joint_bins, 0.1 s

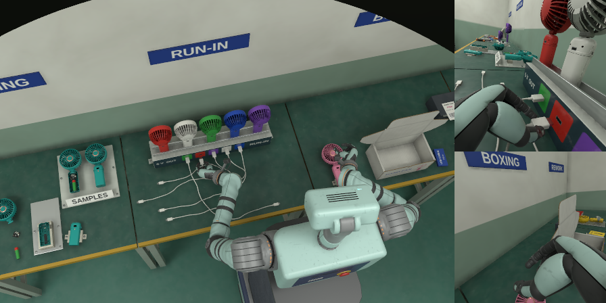R joints 8 40 -31 144 117 126 -96, 392 -248 255, 75 25 -62, 31 -95 -1, 14, tips 13 21 105, 13 58 105, 6 37 62. L joints 15 18 -27 81 117 84 -52, 527 295 55, 81 1 -58, 3 -100 2, 6, tips 13 -26 104, 13 -52 106, 6 -37 54. Torso joints 373. Base. Camera -228 397 1894, 39 -11 -91, -23 -97 2

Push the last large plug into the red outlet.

128 128 128 128 128 128 128 45 128 128 128 128 128 128 128 128 128 128 127 128 127 128 128 129 0 128 128 128 128 128 128 128 128 128 128 128 128 128
